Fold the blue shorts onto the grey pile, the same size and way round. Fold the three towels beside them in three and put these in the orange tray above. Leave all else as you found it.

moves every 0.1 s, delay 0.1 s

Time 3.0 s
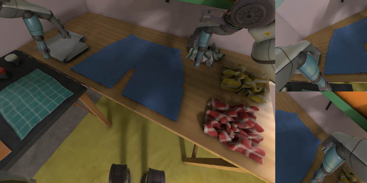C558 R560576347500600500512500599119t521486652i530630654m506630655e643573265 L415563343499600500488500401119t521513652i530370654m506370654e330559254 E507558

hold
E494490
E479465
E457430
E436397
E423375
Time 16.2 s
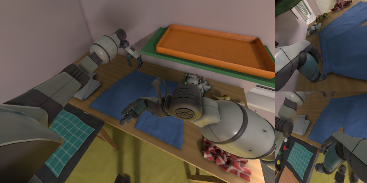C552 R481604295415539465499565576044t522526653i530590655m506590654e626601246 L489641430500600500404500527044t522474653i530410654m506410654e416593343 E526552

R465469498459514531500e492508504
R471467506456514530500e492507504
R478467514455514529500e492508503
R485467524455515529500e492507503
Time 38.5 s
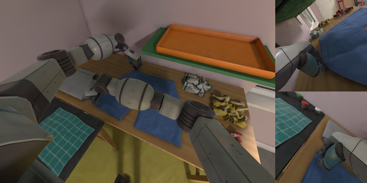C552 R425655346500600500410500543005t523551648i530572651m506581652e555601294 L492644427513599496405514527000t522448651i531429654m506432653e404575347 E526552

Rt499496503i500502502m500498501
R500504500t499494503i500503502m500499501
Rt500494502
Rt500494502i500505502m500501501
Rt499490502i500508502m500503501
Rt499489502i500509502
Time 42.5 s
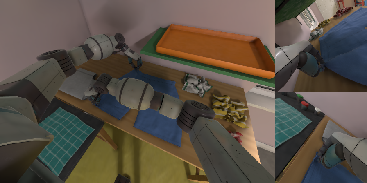C552 R425654346500600500410500543000t522552651i531569654m507568653e555601294 L492644427513599496405513527000t522448651i531429654m506432653e404575347 E526552

R504478497 L503496499499500497500
R506473497 L504495498499500497500
R509471496500501500500 L505494497499500496500
R511470495501501500500 L506493497499500496500
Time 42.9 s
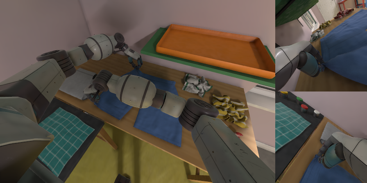C552 R427648346500600500410500543000t521552651i531569654m507568653e557599295 L493642426516599495405516527000t522448651i531429654m506432653e404576347 E526552

R513471493501500501500e518487503 L507491496499500496500
R515472491501500502500e525475507 L509490496499501496500
R519472490501500502500e529470507 L510490495499501496500
R521473489500500502500e529477503 L511490495499501495500
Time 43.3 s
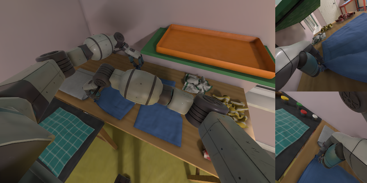C552 R432635343498600502410498544000t521552651i531569654m507568653e564593297 L496639425522597494406522527000t522448651i531429654m506432653e403576346 E526552

R523474488500500502500 L512489494498501495500
R523477486500500502500 L512490494498501496500
R525478486501500502500 L513490494499501496500
R525481486501500502500 L514492494499501496500
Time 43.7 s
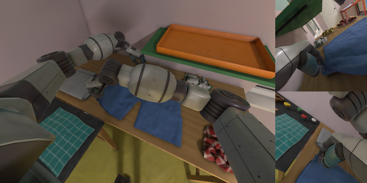C552 R440624338495600503410495544000t521552651i531569654m507568653e576586297 L501634422527596492408529528000t522448651i531429654m506432653e404577346 E526552

R525485487500500502500 L514495493499501495500
R525489486500499502500 L514497493498501495500
R526491487500500502500e529498486 L513498493498501496500e503503500
R526492486501500503500e530498484 L515497493498501496500e505501501
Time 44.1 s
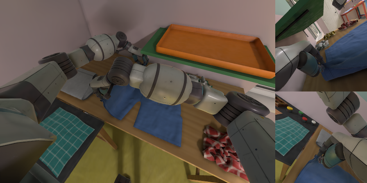C552 R450618333492600504411491544000t521552651i531569654m507568653e587585292 L507632420533594490411534529000t522448651i531429654m506432653e405579346 E526552

R527492486501500503500 L516497492499501496500
R528493485e528506479 L517498492499501496500
R529494485501500502500e526511476 L518498492499502496500
R529495485501500503500e528510474 L518498492499502496500
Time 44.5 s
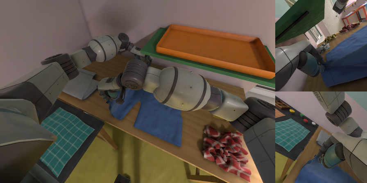C552 R460615328489599506411487544000t521552651i531569654m507568653e599586285 L512631417537592488413539529000t522448651i531429654m506432653e406580346 E526552

R530496485 L518499491498501496500
R531495485501500502500 L519499491498501496500
R531496484501500502500 L519500491498501496500
R529498485501500503500 L518501491499501496500
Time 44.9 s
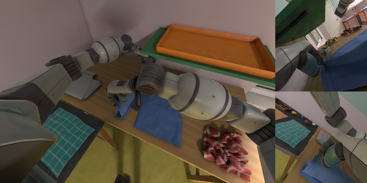C552 R473612321485599508412483543000t521552651i531569654m507568653e610588274 L521630413542589485416545530000t522448651i531429654m506432653e410582346 E526552

R527498486 L517500492499501496500
R521499489500500502500 L514499494
R516500492 L510500495499501498500
R509501496
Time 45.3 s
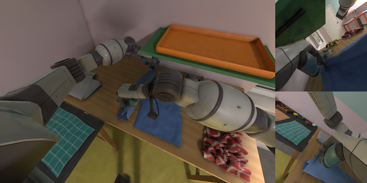C552 R482611316482598509412480543000t521553651i531569654m507568653e621589263 L527630410546587483418549531000t522448651i531429654m506432653e413585346 E526552

L501501499500500499500
hold
hold
hold
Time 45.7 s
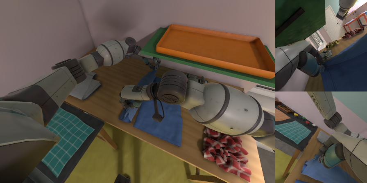C552 R486611314482598509412479543000t521553651i531569654m507568653e623588261 L529630409547587483419550531000t522448651i531429654m506432653e413586346 E526552

hold
hold
hold
hold
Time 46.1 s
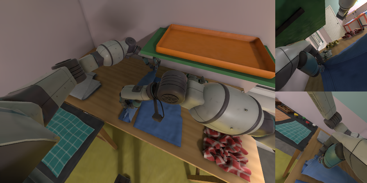C552 R486611314482598509412479543000t521553651i531569654m507568653e623588261 L529630409547587483419550531000t522448651i531429654m506432653e413586346 E526552

hold
hold
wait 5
R505501497 L503501499
R510502495501500501500 L506503497e503499501
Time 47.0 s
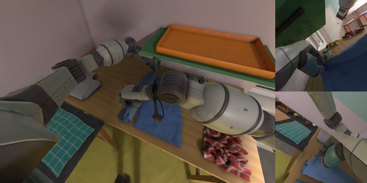C552 R486611314482598509412479543000t521553651i531569654m507568653e623588261 L529630409547587483419550531000t522448651i531429654m506432653e413586346 E526552

R517503492501500502500 L510505495500501500500e506500501
R521504490501499503500 L513505494500501499500e508502501
R525507488501500503500 L515508493499501499500e510506500
R527508487501500503500 L516509493499501499500e511507500
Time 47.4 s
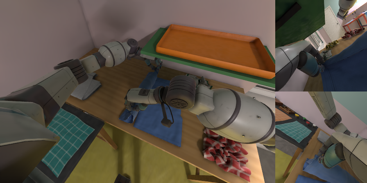C552 R493613311479597510413477542000t521553651i531569654m507568653e628589253 L533632407548586482420551531000t522448651i531429654m506432653e415587346 E526552

R528510486501500503500 L516509492e511508500
R529511487501499503500 L516508492500502499500e512506500
R527512487501499503500 L516508492e512506500
R526513487501500503500 L516508493500501498500e512505500
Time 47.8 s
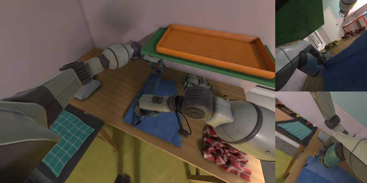C552 R504617306475596512413472542000t521553651i531569654m507568653e637588237 L539635404548585480421552533000t522448651i531429654m506432653e420589346 E526552

R525514487501500503500 L516509493499501499500
R525514488501500503500 L516508492499501499500
R525515488501500503500 L515509492499501499500
R524515489501500503500e512491465 L514509493500501499500
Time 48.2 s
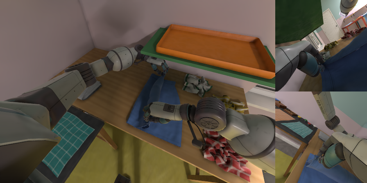C552 R513623301471595514415468541000t521553651i531569654m507568653e644586221 L546639401549585479422553533000t522448651i531429654m506432653e425591346 E526552

R523516489501500502500m500494497e510491468 L515509493
R522517490501500502500e508492470 L514509493501501501500
R521519490501500502500e506494470 L514509492
R521520490501500502500e505494471 L514507493500501501500
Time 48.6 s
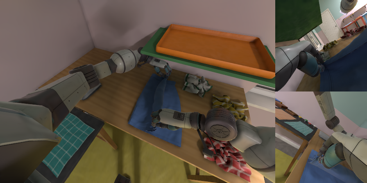C552 R522629297468593515416464540000t521553651i531569654m506568653e648583208 L551642398549585478423553534000t522448651i531429654m506432653e429594345 E526552

R521522489501500502500e504496472 L514509493500501501500
R520524490501500502500e503497474 L514509493501501501500
R519525490501500502500 L514509493501501501500
R518524491501500502500 L514506493501501501500
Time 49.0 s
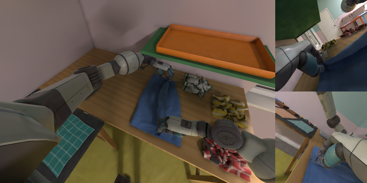C552 R529637293465592517417461540000t521553651i531569654m506568653e649581197 L556646395547585478422552535000t522448651i531429654m506432653e433595345 E526552

R516524492501500502500 L511508494501501502500
R514522493 L510507494
R511517495500500501500 L508505496500501501500
R508512496500500501500 L506504497
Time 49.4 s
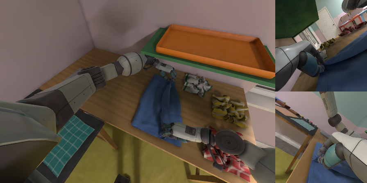C552 R537647289463591518418459539000t521553651i531569654m506568653e649582189 L562649393545587479422550537000t522448651i531429654m506432653e437596345 E526552

R504507498
hold
hold
R500500500
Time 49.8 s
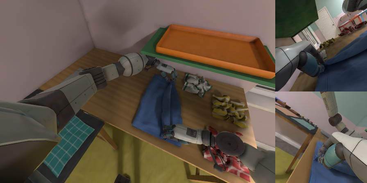C552 R538650289462591518418458539000t521553651i531569654m506568653e648583186 L563649392545587478422550537000t522448651i531429654m506432653e439596345 E526552

hold
R501500500 L501500499
R503500499499500498500 L502500499
R505501497498500496500 L503500498
R505501497498500495500 L503499498
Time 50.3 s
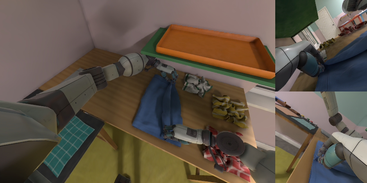C552 R539650288464591517417460539000t521553651i531569654m506568653e649583186 L563649392545587478422550537000t522448651i531429654m506432653e439596344 E526552

R505501497498501495500 L503499498
R503501498498501496500 L502499499
hold
hold
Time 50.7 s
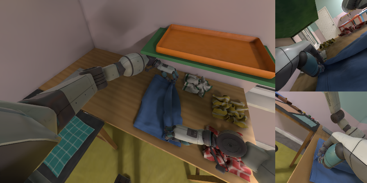C552 R541650287469594515416466541000t521553651i531569654m506568653e649580187 L564649391545587478422550537000t522448651i531429654m506432653e439596344 E526552

hold
R501498500500500499500t503521491m500495498 L501499500t502479491i498518493
R501498500499500498500t502512496i498490496m500498499e502495505 L501498500t501489496i498512496m500502499
R501497500498499496500t501495501i499502500m500505501 L502497499501500500500t500505501i499500499m500495501
R501498499497499494500t501491503i499503501m500504502 L502496499t499508502i500499500m500495502
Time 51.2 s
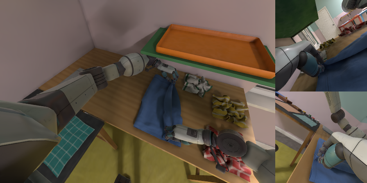C552 R541650287471594515415467541000t521552651i531569654m506568653e650580188 L564649391545587478422550537000t522448651i530429654m506432653e439596345 E526552

R502498499497500494500t501487503i500507501m500507502 L503496499t500513502i500494500m500492502
R504499499497500495500t500492502i500504501m500503501 L504496499i500496501m499497501
R505499498498500496500t500494500i500505500m500504500 L505497498t500507501i500495500m500496500e502496502
R506500498498500496500t500500499i500499500m499500500 L505497498t500501500i500499500m500499500
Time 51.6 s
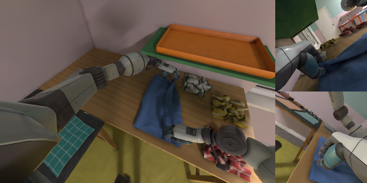C552 R542649287477597511413475542013t521541654i530575655m506575655e651578190 L565647391545587479422550538015t522460653i530425655m506425655e439596345 E526552

R505500497498500496500t500498500i500503500m500503500 L504498498t500503500i500496500m500496500
R504500497t500499500i500501500m500501500 L503498498t500501500i500499500m500498500
R503499498499500498500t500496500i500505500m500504500 L503499499t500504500i500496500m500495500
R503500499499500498500t500493500i500507500m500507500 L502499499t500506500i500494500m500493500
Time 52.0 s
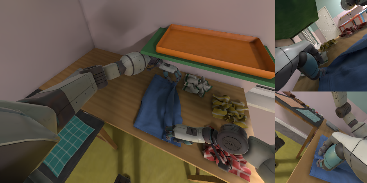C552 R544649286482598509412480542017t521539653i530577655m506577655e651577191 L567647390545587479422550538021t521463653i530422655m506422655e440595345 E526552

Rt500490500i500509500m500510500 Lt500509500i500490500m500491500
Rt500489500i500510500m500511500 Lt500509500i500491500m500491500
Rm500507500
hold
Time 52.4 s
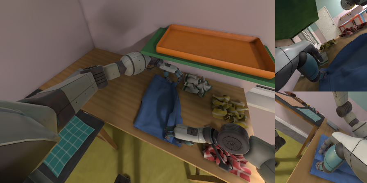C552 R545649285484598508411482543038t521529653i530587655m506587655e651576191 L568646390545587479422550538040t521472653i530412655m506412655e440595345 E526552

hold
hold
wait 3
R502491499500501499500 L496494500
R505483498499502498500 L492489500500498499500
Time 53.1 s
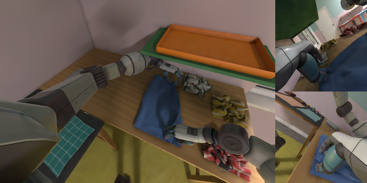C552 R545649285484598508411482543045t521525653i530590655m506591655e651576191 L567646390545587479422550538045t521474653i530410655m506409655e440595345 E526552

R507476498499504497500 L486484500499496499500
R506477498498506497500 L481486498499494500500
R506480502498510497500 L477488496500490501500
R505484506497514497500 L474492494500486502500e446493495
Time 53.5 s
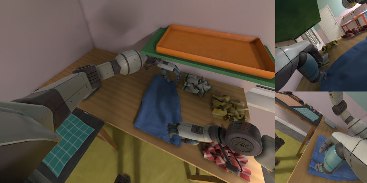C552 R547641285488599507413486547045t521525653i530590655m506591655e652572189 L563641390546587480420550534045t521474653i530410655m506409655e432594345 E526552

R504488510497517497500 L471495490500483503500
R503489513497517497500 L471494489500483502500
R504492516497517496500 L471495486500483502500
R504492519497517496500e499506517 L472496486500483502500
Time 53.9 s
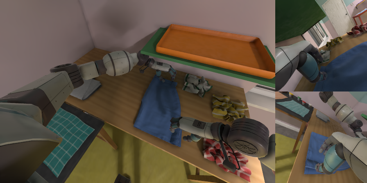C552 R550635289493600504427492567045t521525653i530590655m506591655e653572189 L551638386546589492413547513045t521474653i530410655m506409655e410590343 E526552

R503495520497517497500e498508520 L473497485500483502500
R503496521497517497500i500501500m500501500e497510521 L474498484500484502500t500501500i500499500
R502498518498515497500 L479498486500486502500
R502498514499513498500 L483497488499488503500
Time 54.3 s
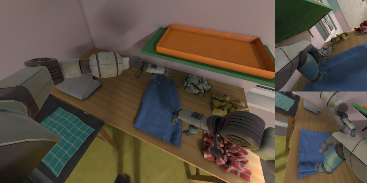C552 R551633297498600501444498583045t521525653i530591655m506591655e652575196 L540637380543590503410543493046t521475653i530409655m506409655e391580340 E526552

R501500511500511498500t500499500 L486499489499489503500t500501500i500499500m500499500
R502500513500511499500t500498500i500502500m500501500 L485498488498489504500t500502500i500498500m500498500
R501500514500512499500 L485499487497489505500e483511486
R501501516500513499500t500498500i500502500m500502500 L483498487497487506500t500503500i500498500m500498500e483519483
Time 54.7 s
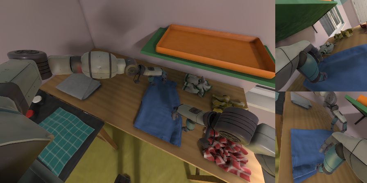C552 R552633302499600500459500591048t521524653i530592655m506592655e650579202 L533637376538592508411539478048t521476653i530407655m506407655e383570339 E526552

R501501517500514499500t500498500i500502500m500502500 L482499486497486506500m500498500e484520482
R501502519500515500500t500498500m500502500 L481498485497484507500t500503500i500498500m500498500e486515485
R502502520500516500500t501497500i500502500m500502500 L481498484496484507500i500498500m500498500
R502504520500516500500 L483498484496484507500t500502500i500498500m500498500
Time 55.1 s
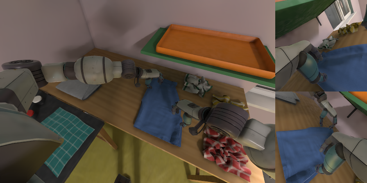C552 R553633309499600500478500597052t521522653i530595655m506595655e647584208 L526636370528595510414530458054t521479653i530405655m506405655e377577332 E526552

R501503520500516499500t500497500i500502500m500503500 L484499484496484507500t500502500i500498500m500498500
R501504520500516499500t500498500 L485500483497484508500t500502500i500498500m500498500
R501503520501516499500t500497500i500503500m500503500e489513522 L486500483497484508500t501503500i500497500m500498500
R502504519501516499500 L487500484496484507500i500498500m500498500
